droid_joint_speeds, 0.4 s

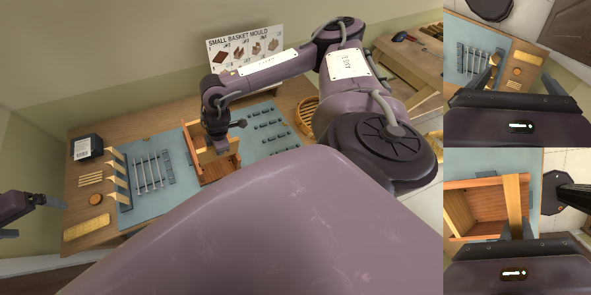R joints 84 55 -106 121 -74 -14 80, 362 -210 239, 0 -1 -100, -96 27 0, 18. L joints -44 126 27 112 -60 15 137, 439 333 334, 0 0 -100, 0 100 0, 110. Torso joints 931. Base. Head -36 61. Camera 110 -37 824, 38 -29 -88, -59 -80 0

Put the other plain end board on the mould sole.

[-0.01, -0.07, -0.01, -0.04, 0.02, -0.01, 0.01, 0.99, -0.01, 0.00, 0.00, -0.01, 0.01, 0.00, -0.01, 0.00, 0.002, 0.000, 0.000, 0.000, 0.00, 0.00]
